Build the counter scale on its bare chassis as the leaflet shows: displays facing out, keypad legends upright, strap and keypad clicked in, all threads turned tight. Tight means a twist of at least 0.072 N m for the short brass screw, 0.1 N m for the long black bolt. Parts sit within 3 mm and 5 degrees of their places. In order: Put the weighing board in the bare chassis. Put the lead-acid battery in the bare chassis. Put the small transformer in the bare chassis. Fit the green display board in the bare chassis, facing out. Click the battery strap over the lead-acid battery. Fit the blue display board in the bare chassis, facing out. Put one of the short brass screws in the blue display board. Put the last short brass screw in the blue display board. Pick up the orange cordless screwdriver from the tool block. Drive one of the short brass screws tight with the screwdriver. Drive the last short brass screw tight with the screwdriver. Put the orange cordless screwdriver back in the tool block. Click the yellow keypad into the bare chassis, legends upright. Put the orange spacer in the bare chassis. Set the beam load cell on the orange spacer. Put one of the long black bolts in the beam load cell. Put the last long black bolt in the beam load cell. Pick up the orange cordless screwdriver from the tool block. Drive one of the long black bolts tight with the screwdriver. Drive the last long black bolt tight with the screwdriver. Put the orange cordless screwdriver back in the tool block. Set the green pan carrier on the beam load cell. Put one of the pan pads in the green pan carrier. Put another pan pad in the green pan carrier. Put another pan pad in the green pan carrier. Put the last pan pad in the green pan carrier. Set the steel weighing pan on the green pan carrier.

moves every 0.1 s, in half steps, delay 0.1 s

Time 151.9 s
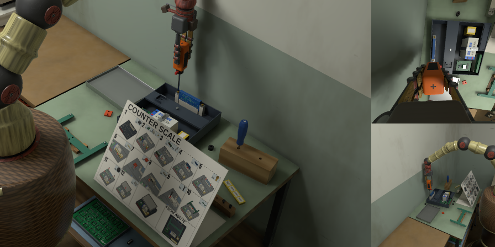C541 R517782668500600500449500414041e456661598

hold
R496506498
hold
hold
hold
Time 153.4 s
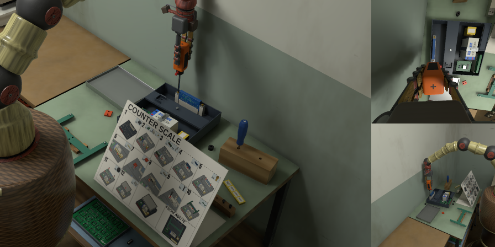C541 R517783668500600499449499414041e456663598

hold
hold
hold
hold
R496508498502500499500
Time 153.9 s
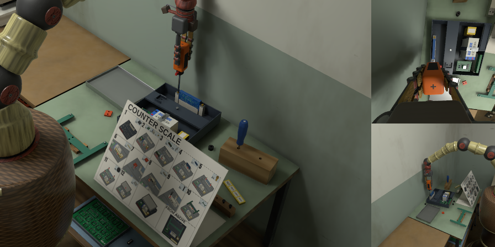C541 R517783668500600499449499414041e456663598

hold
hold
R495508496
hold
hold
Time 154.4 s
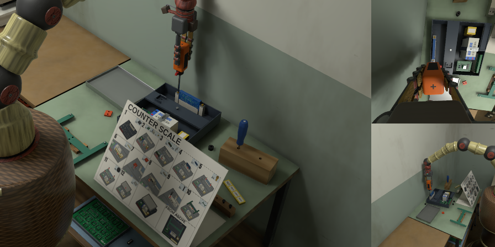C541 R517783668500600499448499414041e456663599

hold
hold
hold
hold
hold
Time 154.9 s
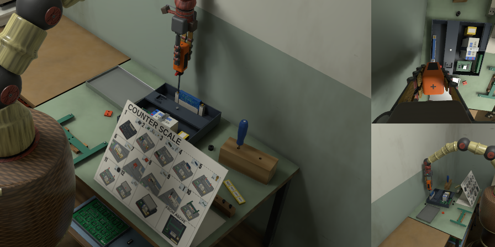C541 R517783668500600499449499414041e456663598

hold
hold
hold
hold
hold
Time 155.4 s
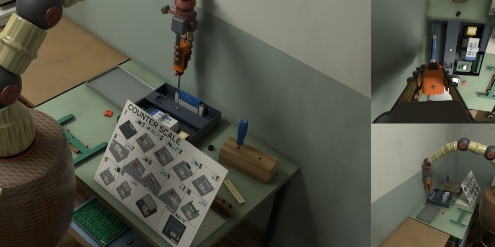C541 R517783668500600499449499414041e456663598

hold
hold
hold
hold
hold
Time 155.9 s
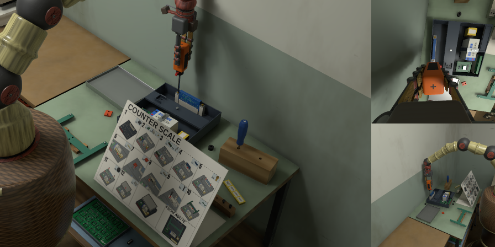C541 R517783669500600499450499413041e456663598

R496502498
R496496498
R496494498502498499500
R496488498502494499500
R496478498
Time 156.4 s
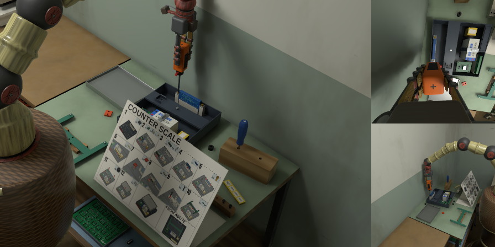C541 R517783668501600499451500413041e456662598

R498466497
R507460489500504500500
R521466478500508500500
R549468461500516500500
R570470446500524500500
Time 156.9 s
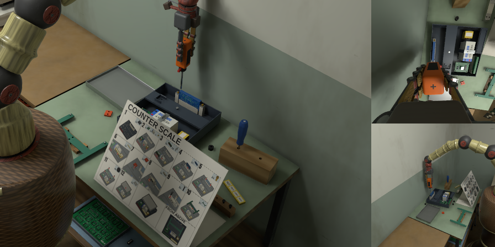C541 R520776666501600500449500414041e456659596

R581490437500530500500
R579512438500528500500
R557522451500522500500
R534516472499514498500
R509506488
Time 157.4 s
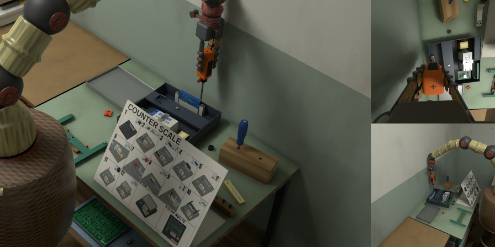C541 R538778652499600500431500427041e466662589

hold
hold
hold
hold
hold
